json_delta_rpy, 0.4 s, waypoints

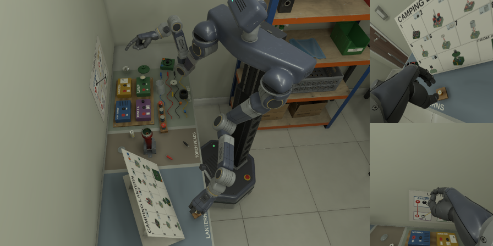R 325 -440 441, 63 13 -76, 58 -73 36, 0, tips 33 78 95, 29 110 122, 6 40 64, -10 37 59, -22 37 55. L 528 262 100, 1 -11 -99, -100 -4 0, 26, tips 15 -27 124, 23 -68 125, 7 -67 125, -10 -40 66, -22 -39 60. Base. Camera 871 578 1379, -38 -45 -81, -77 64 0

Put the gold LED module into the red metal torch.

{"right": {"position": {"x": 0.0, "y": -0.1, "z": 0.0}, "rotation": {"roll": -0.1, "pitch": -0.1, "yaw": 0.0}, "thumb": {"thumb_x": 0.8, "thumb_y": -0.7, "thumb_z": 0.8}, "index": {"index_x": -0.1, "index_y": -0.1, "index_z": 0.0}, "middle": {"middle_x": 0.0, "middle_y": 0.0, "middle_z": -0.1}, "ring": {"ring_x": 0.0, "ring_y": 0.2, "ring_z": 0.7}, "little": {"little_x": 0.3, "little_y": 0.0, "little_z": -0.1}}, "left": {"position": {"x": 4.6, "y": 3.3, "z": -66.4}, "rotation": {"roll": 6.5, "pitch": -1.6, "yaw": -4.8}, "thumb": {"thumb_x": -0.6, "thumb_y": 0.3, "thumb_z": -0.6}, "index": {"index_x": 0.0, "index_y": -0.1, "index_z": 0.0}, "middle": {"middle_x": 0.0, "middle_y": -0.2, "middle_z": 0.1}, "ring": {"ring_x": 0.0, "ring_y": 0.0, "ring_z": 0.1}, "little": {"little_x": 0.3, "little_y": 0.0, "little_z": 0.1}}, "base": {"forward": -0.1, "left": 0.3, "turn_left": 0.0}}
